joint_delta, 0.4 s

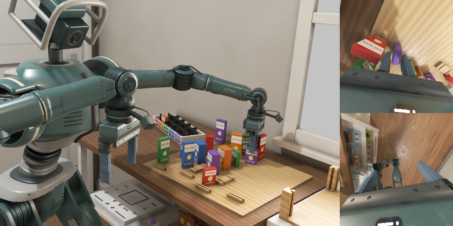R joints 111 54 -91 121 -71 98 -112, 364 -202 243, 0 0 -100, 0 -100 0, 110. L joints 91 52 -106 44 -78 80 -11, 549 521 75, 0 -1 -100, -5 -100 0, 29. Torso joints 397. Base. Camera 798 -959 647, -36 88 -29, 92 39 4

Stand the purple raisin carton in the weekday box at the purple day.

L495496499495498497500488 B500500500
